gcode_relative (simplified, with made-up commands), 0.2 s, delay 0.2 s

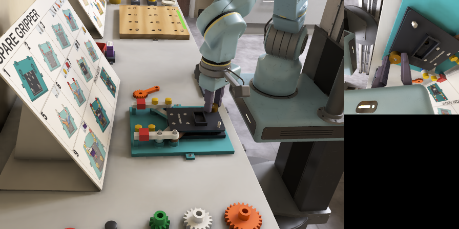R 381 348 901, 0 1 -100, 78 62 0, 25. Camera 583 1030 1337, -14 -82 -55, -99 12 7

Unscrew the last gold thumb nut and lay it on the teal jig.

G91 G1 X-4.2 Y1.3 Z0.1 A0.0 B0.3 C23.2 S16.3
